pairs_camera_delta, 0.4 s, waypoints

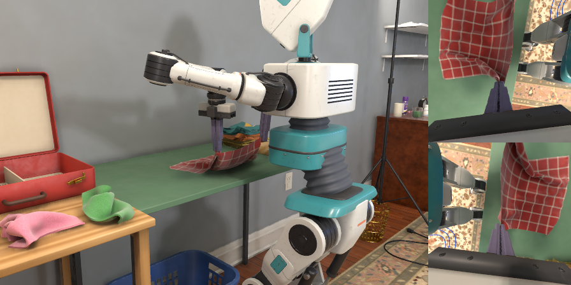R 204 -18 1551, -8 98 19, -68 -20 71, 2. L 13 19 1378, 2 96 28, 86 13 -49, 2. Base. Camera 421, 0 -98 -20

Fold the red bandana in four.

R: position x=-11 y=-26 z=+9 rotation rx=+1.8 ry=-0.3 rz=+1.4 grip=-2 | L: position x=-12 y=-27 z=+9 rotation rx=+1.4 ry=-13.3 rz=-2.4 grip=-2
